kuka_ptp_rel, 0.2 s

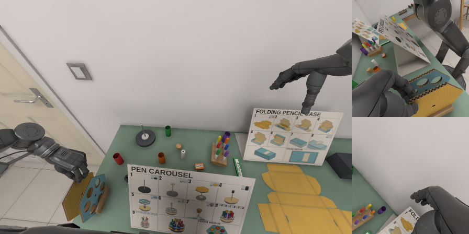R joints 88 70 -52 117 87 -92 30, 404 -299 460, 0 -1 -100, 97 26 0, 96, tips 15 -12 123, 21 106 124, 4 106 125, -13 107 122, -28 104 102. L joints 3 100 -37 107 135 -65 -93, 208 404 166, -26 -1 -97, -4 100 0, 2, tips 15 -38 124, 24 -55 125, 6 -55 125, -10 -40 61, -21 -40 55. Torso joints 397. Base. Head 5 46. Camera 70 8 690, 69 6 -72, 9 -100 0

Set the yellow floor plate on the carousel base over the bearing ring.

L: PTP_REL {A1 2.12, A2 3.89, A3 -0.27, A4 1.60, A5 3.32, A6 -1.38, A7 -0.19}
L: GRIP(0.0)
L: SET_ring({ring_x 0.0, ring_y -0.5, ring_z -1.4})
L: SET_little({little_x -0.2, little_y -0.2, little_z -1.3})
